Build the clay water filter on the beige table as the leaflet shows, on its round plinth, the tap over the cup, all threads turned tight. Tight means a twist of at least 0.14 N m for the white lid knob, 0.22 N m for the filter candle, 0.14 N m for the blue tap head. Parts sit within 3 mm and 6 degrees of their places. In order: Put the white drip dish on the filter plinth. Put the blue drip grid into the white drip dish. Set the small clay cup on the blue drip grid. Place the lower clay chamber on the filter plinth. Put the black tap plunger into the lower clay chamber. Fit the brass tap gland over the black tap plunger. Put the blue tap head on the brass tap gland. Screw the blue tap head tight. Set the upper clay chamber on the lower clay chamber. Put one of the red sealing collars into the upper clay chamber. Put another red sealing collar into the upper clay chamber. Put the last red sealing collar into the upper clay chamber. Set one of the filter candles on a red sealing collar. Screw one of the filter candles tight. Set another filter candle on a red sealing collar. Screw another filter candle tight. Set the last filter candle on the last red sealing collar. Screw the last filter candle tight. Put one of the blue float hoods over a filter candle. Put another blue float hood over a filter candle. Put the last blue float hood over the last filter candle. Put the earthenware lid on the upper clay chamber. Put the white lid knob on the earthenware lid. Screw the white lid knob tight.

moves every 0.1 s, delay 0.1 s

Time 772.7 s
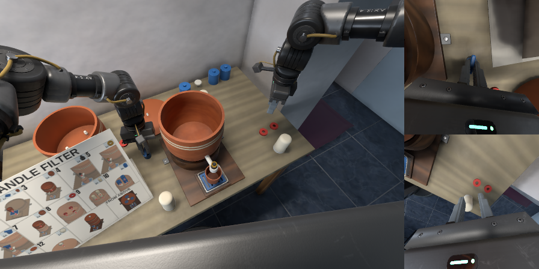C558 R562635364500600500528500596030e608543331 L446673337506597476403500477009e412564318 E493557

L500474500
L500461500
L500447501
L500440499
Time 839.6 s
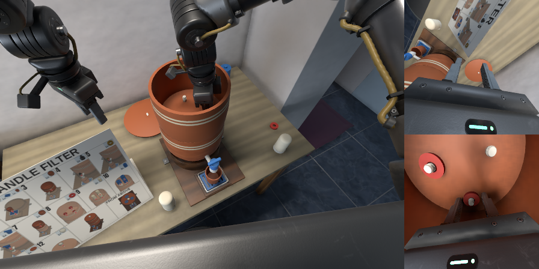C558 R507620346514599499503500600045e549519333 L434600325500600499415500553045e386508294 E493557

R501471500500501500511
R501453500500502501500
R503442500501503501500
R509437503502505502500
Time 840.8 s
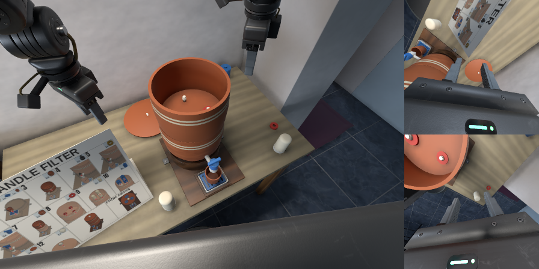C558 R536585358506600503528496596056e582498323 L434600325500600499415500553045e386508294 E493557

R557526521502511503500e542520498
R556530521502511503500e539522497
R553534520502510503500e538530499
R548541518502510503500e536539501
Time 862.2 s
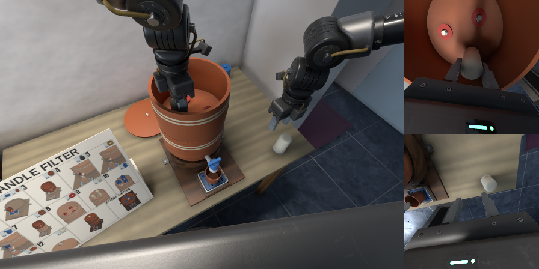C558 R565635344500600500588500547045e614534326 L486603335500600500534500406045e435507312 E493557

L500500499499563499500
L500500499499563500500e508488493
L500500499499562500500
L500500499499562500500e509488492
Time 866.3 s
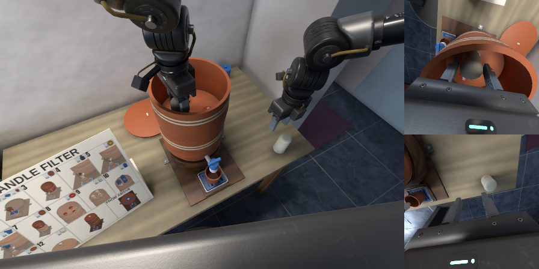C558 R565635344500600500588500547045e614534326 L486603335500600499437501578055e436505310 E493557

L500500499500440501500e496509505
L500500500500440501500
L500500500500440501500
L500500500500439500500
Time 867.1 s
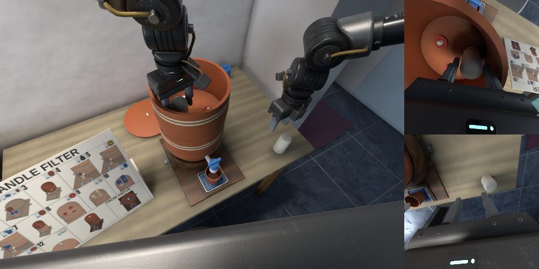C558 R565635344500600500588500547045e614534326 L486604335500600499428500431055e432514315 E493557

L501500500500440500500e501500500
L500500500500440500500e500497499
L499500500500452500484
L499500499500474500500
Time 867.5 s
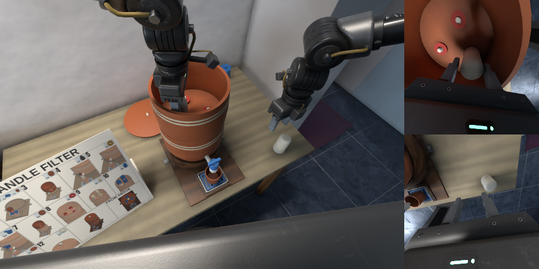C558 R565635344500600500588500547045e614534326 L486604335500600500501500400055e432514315 E493557

hold
hold
hold
hold
L500500500500513500493
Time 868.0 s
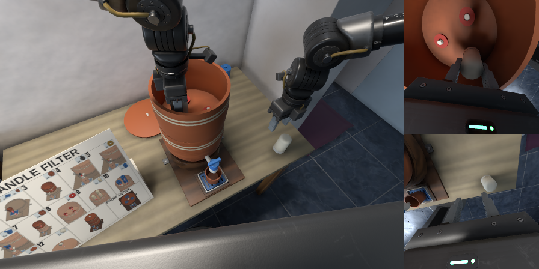C558 R565635344500600500588500547045e614534326 L486604335500600500515500401045e431514315 E493557

L500500500500536500504e504491496
L500500500500554500500
L500500500500561500500
L500500499500562500500
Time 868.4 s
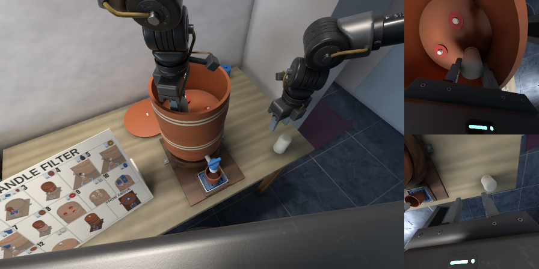C557 R565635344500600500588500547045e614534326 L486604335500600500474500403044e432511314 E493557

L500500499500562500500e507486494
L500500499500563500500
L500500499500563500500
L500500499500563500500
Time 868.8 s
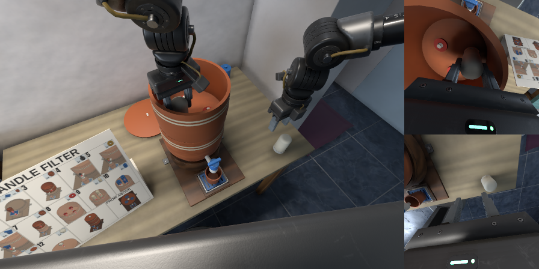C558 R565635344500600500588500547045e614534326 L486604335500600500410500456045e435507311 E493557

L500500499500563500500e507487492
L499500499500563500500
L499500499500562500500
L499500499500562500500e508488493
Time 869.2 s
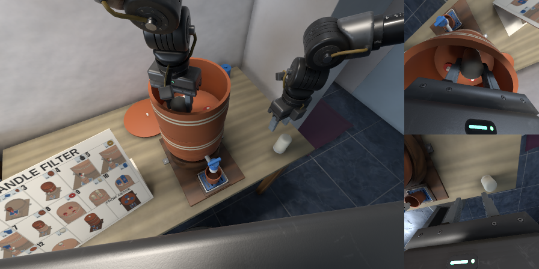C558 R565635344500600500588500547045e614534326 L487604336500600500408500539045e438502309 E493557

L499500499500562500500
L498500499500562500500
L498500499500563500500e503495496
L498500499500563500500
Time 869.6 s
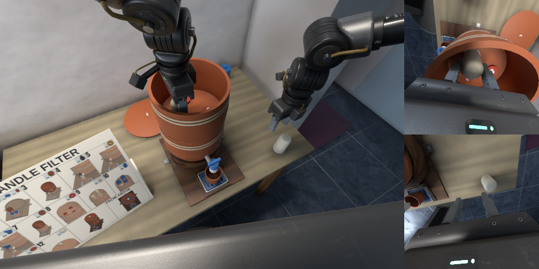C558 R565635344500600500588500547045e614534326 L487604335500600500469500595045e441498306 E493557

L498500500500562500500e499500500
L498500500500561500500
L498500500500562500500e497502502
L498500500500562500500
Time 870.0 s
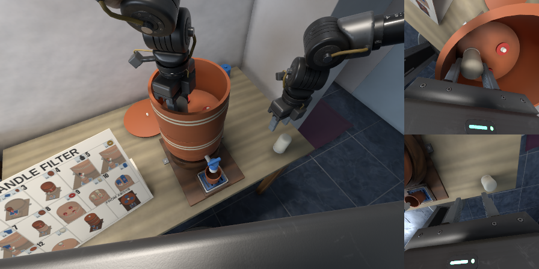C558 R565635344500600500588500547045e614534326 L487604335500600500552500586045e442497306 E493557

L498500500500563500500
L499500501500549500500
L499499501500527500500
hold
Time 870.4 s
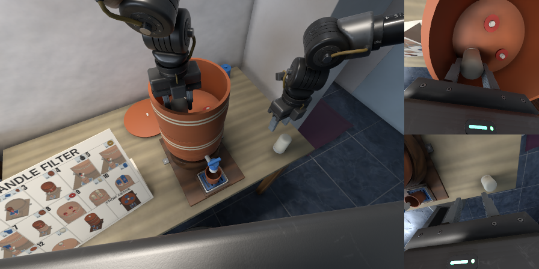C557 R565635344500600500588500547045e614534326 L486604335500600500597500522045e443496305 E493557

hold
hold
L499499501500499500510
hold
hold
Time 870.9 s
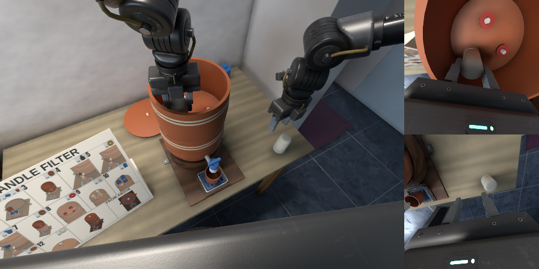C557 R565635344500600500588500547045e614534326 L486604335500600500599500514045e444496305 E493557

hold
hold
hold
L500500499500487500500
L500500500500464500500
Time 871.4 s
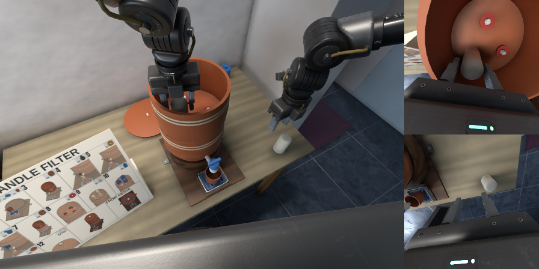C558 R565635344500600500588500547045e614534326 L486604335500600500599500515055e444495304 E493557

L500500500500446500500
L499501500500439500500
L499500500500438500500
L500500500500438500500e492510506
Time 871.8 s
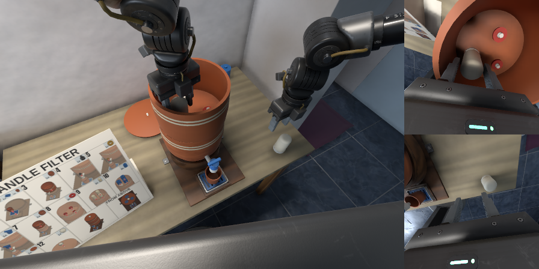C558 R565635344500600500588500547045e614534326 L486604335500600500572500569055e441499307 E493557

L501499500500437500500
L501500499500437500500
L500500500500437500500
L499501500500437500500
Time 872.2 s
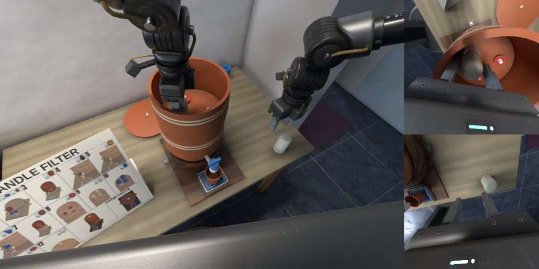C557 R565635344500600500588500547045e614534326 L486603335500600500495500600055e437503309 E493557

L499500500500438500500e494509505
L500500499500438500500
L500500500500437500500
L500500500500438500500
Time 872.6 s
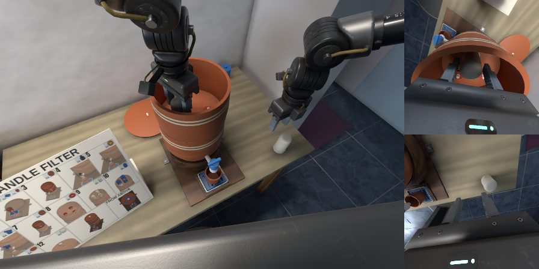C558 R565635344500600500588500547045e614534326 L486604335500600500421500561055e434507312 E493557

L500500500500437500500
L500500500500437500500e497510504
L500500500500438500500
L500500500500438500500e499506503
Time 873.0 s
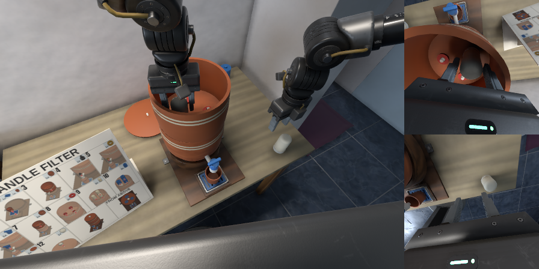C558 R565635344500600500588500547045e614534326 L486604335500600500402500480055e432513314 E493557

L500500499500438500500e500501501
L500500500499437500500
L500500500499437500500e501500500
L500500500500438500500e501499499
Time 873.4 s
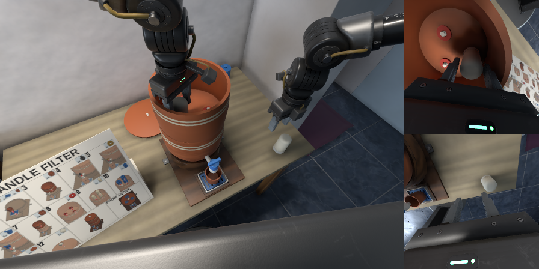C557 R565635344500600500588500547045e614534326 L486604335500600500450500413055e431515315 E493557

L499499500500450501484
L500500499500473500500
hold
hold
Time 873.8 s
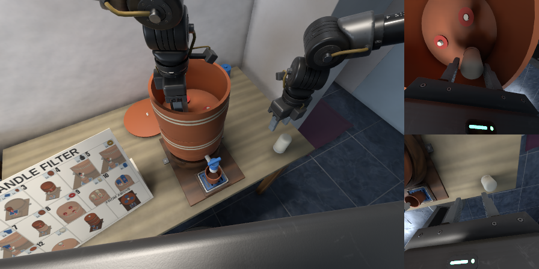C557 R565635344500600500588500547045e614534326 L486603335500600500514500401049e431515315 E493557

hold
hold
L499500500500513500493
L499500500500535500504
L499500500500554500500e504489496
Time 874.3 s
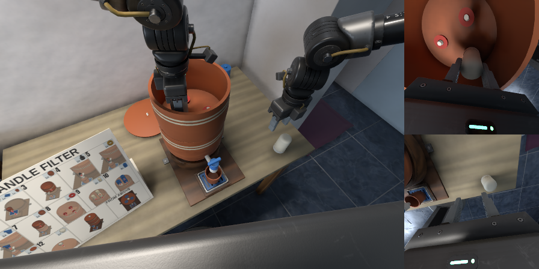C557 R565635344500600500588500547045e614534326 L486603335500600500510500400044e431515315 E493557

L499500500500561500500
L500500500500562500500
L500500500500562500500e506487494
L499500500500563500500
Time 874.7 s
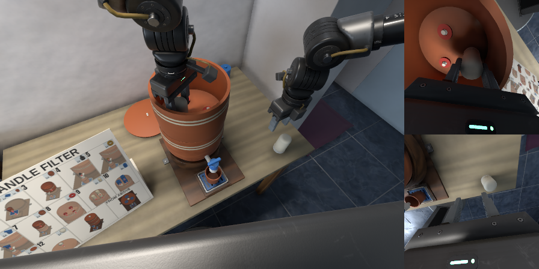C557 R565635344500600500588500547045e614534326 L486604335500600500437500422044e433511313 E493557

L499500500500562500500
L499500499500561500500
L499500499500563500500e508487493
L499500499500563500500
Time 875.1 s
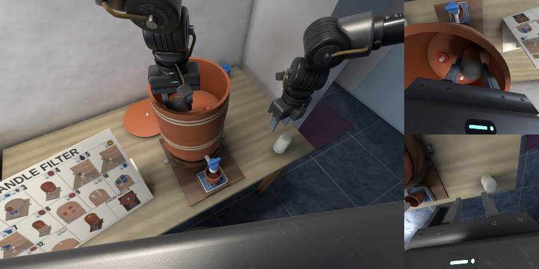C558 R565635344500600500588500547045e614534326 L486604335500600500400500497044e435506311 E493557

L499500499500563500500
L499500500500562500500e508488493
L499500500500562500500
L499500500500563500500
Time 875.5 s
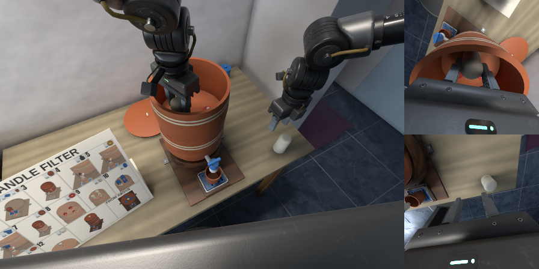C558 R565635344500600500588500547045e614534326 L486604335500600500432500573044e438501308 E493557

L499500500500563500500
L499500500500562500500e504494496
L499500500500562500500
L499500500500563500500e500500500
